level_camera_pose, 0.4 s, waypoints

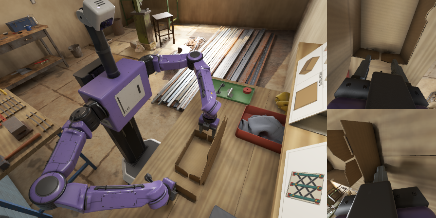R -58 786 241, 22 91 35, -48 42 -77, 0. L 155 735 510, -1 100 0, -84 -1 54, 60. Base. Camera 815, -9 71 70, 99 13 0
R486697310522591535452542423000 L539684378499600500416499554060 B500500500

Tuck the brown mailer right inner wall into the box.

R489689314515596525450529418000 L539687377500600499416500554060
